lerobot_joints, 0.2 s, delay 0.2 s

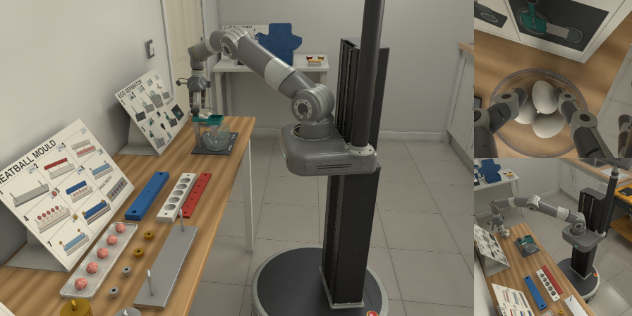R joints 42 58 -25 56 6 87 -5, 516 -554 918, 10 11 -99, 4 -99 -10, 35, tips 0 -49 176, 30 110 168, 0 9 189, -30 109 169. Torso joints 733. Base. Camera 331 1247 1556, 0 -89 -45, -100 2 -5
{"j1.pos": 42.2, "j2.pos": 58.4, "j3.pos": -25.2, "j4.pos": 55.6, "j5.pos": 5.8, "j6.pos": 87.1, "j7.pos": -4.5, "grip.pos": 23, "thumb_x.pos": 0.0, "thumb_y.pos": -49.0, "thumb_z.pos": 176.2, "index_x.pos": 30.3, "index_y.pos": 109.7, "index_z.pos": 168.4, "middle_x.pos": 0.0, "middle_y.pos": 9.5, "middle_z.pos": 188.6, "ring_x.pos": -30.3, "ring_y.pos": 109.1, "ring_z.pos": 168.6, "t1.pos": 732.7, "forward.pos": 0.0, "left.pos": 0.0, "turn_left.pos": 0.0}

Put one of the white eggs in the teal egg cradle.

{"j1.pos": 42.2, "j2.pos": 58.5, "j3.pos": -27.0, "j4.pos": 57.4, "j5.pos": 9.8, "j6.pos": 86.2, "j7.pos": 5.7, "grip.pos": 25, "thumb_x.pos": 0.0, "thumb_y.pos": -49.1, "thumb_z.pos": 175.4, "index_x.pos": 30.3, "index_y.pos": 109.4, "index_z.pos": 168.3, "middle_x.pos": 0.0, "middle_y.pos": 12.7, "middle_z.pos": 189.3, "ring_x.pos": -30.3, "ring_y.pos": 109.2, "ring_z.pos": 168.7, "t1.pos": 732.6, "forward.pos": 0.1, "left.pos": 0.0, "turn_left.pos": 0.0}
